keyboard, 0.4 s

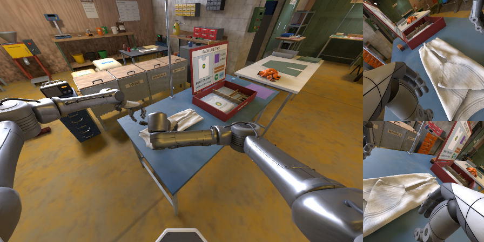R -73 528 464, -3 100 4, 39 -2 92, 30, tips 15 27 134, 25 73 135, 7 74 135, -11 75 132. L -281 535 613, 4 100 -3, -76 1 -65, 34, tips 14 -24 133, 25 -74 135, 6 -75 135, -11 -75 131. Base. Head 0 42. Camera 648, 0 67 74, 100 0 0

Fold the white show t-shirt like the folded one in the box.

R> a44 f10 w1 e7 j1 z2 L> a2 f9 s1 e7 l1 x17 thumb 2 -16 -4 index 0 9 -3 middle 0 5 -1
